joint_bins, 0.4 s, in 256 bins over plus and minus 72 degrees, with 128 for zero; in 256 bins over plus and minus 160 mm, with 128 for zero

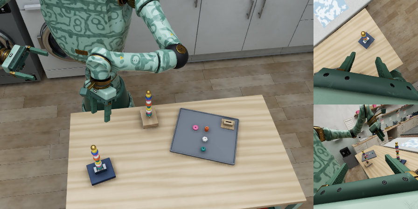R joints 23 55 -39 120 146 -49 124, 345 -83 317, 2 100 -7, 99 -3 -14, 110. L joints 65 45 -56 111 101 -120 -113, 494 225 294, 34 -2 -94, -45 -88 -15, 60. Torso joints 474. Base. Camera 1075 565 1204, -59 -14 -80, -23 97 0

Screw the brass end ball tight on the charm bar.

done
